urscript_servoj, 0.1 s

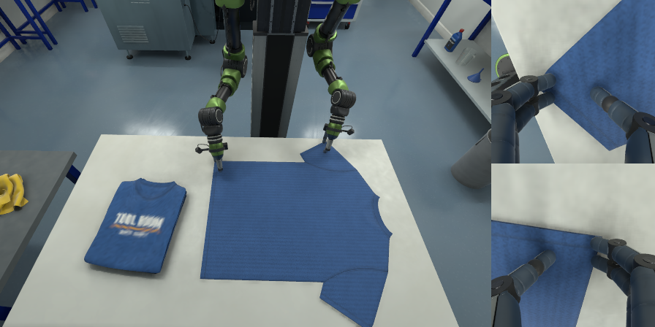R joints 14 -15 110 20 -61 148, 418 -275 818, -2 0 -100, -97 -24 2, 39, tips 0 -29 146, 12 28 147, -12 28 146. L joints 9 -33 122 20 -54 148, 309 226 818, -1 0 -100, 96 -28 -1, 39, tips 0 28 146, 12 -28 146, -12 -28 146. Torso joints 681. Base. Camera 1029 -154 1677, -58 0 -81, 0 100 0
servoj([0.2503, -0.2646, 1.9175, 0.3459, -1.0582, 2.5748]) # right
rq_move(175) # right
set_thumb([0.000, -0.029, 0.146]) # right
set_index([0.012, 0.028, 0.147]) # right
set_middle([-0.012, 0.028, 0.146]) # right
servoj([0.1524, -0.5810, 2.1245, 0.3446, -0.9369, 2.5905]) # left
rq_move(176) # left
set_thumb([0.000, 0.028, 0.146]) # left
set_index([0.012, -0.028, 0.146]) # left
set_middle([-0.012, -0.028, 0.146]) # left
set_torso([0.681])
set_base([0.000, 0.000, 0.0000])

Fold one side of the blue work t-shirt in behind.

servoj([0.2512, -0.2630, 1.9137, 0.3446, -1.0625, 2.5755]) # right
rq_move(185) # right
set_thumb([0.000, -0.024, 0.146]) # right
set_index([0.012, 0.023, 0.147]) # right
set_middle([-0.012, 0.023, 0.146]) # right
servoj([0.1451, -0.5761, 2.1181, 0.3326, -0.9447, 2.6035]) # left
rq_move(185) # left
set_thumb([0.000, 0.023, 0.146]) # left
set_index([0.012, -0.023, 0.146]) # left
set_middle([-0.012, -0.024, 0.146]) # left
set_torso([0.680])
set_base([0.000, 0.000, -0.0001])
